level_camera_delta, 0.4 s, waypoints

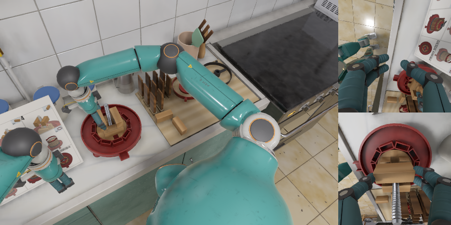R -214 761 515, 17 98 9, -48 0 88, 72, tips 0 -45 146, 12 44 146, -12 44 146. L -269 702 261, 4 100 8, -64 -4 77, 22, tips 0 20 145, 12 -19 147, -12 -19 146. Base. Camera 924, 5 81 58, 100 -6 0

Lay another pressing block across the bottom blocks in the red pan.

R501506501500500500485t500529494i500476496m500476496 L500500500500500500501t500500500i500500500m500500500
